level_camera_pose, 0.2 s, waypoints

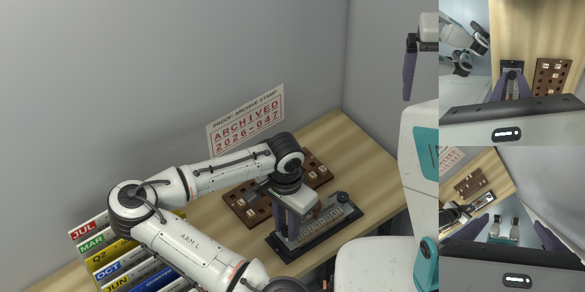R 322 961 902, 0 100 0, 100 0 -10, 128. L 32 1310 858, 0 100 0, -71 0 71, 26. Camera 2149, -7 76 64, 100 9 0
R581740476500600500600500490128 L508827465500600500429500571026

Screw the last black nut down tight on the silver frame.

R580740476 L508828465500600500429500571041
